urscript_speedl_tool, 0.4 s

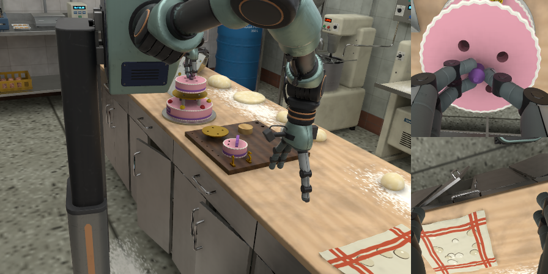R 229 460 801, 0 100 0, -28 0 96, 126, tips 0 -75 146, 12 74 147, -12 74 147. L -40 520 1855, 0 100 9, 40 8 -91, 5, tips 0 12 145, 12 -11 146, -12 -10 146. Base. Camera 727, 2 41 91, 100 -6 0

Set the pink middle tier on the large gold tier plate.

speedl(in_tool([0.000, 0.000, 0.000, 0.00, 0.00, 0.00]), a=5) # right
rq_move(0) # right
set_thumb([0.000, 0.000, 0.000]) # right
set_index([0.000, 0.000, 0.000]) # right
set_middle([0.000, 0.000, 0.000]) # right
speedl(in_tool([-0.003, -0.005, 0.011, 0.02, 0.00, 0.00]), a=5) # left
rq_move(255) # left
set_thumb([0.000, 0.000, 0.000]) # left
set_index([0.000, 0.000, 0.000]) # left
set_middle([0.000, 0.000, 0.000]) # left
set_base([0.000, 0.000, 0.000])
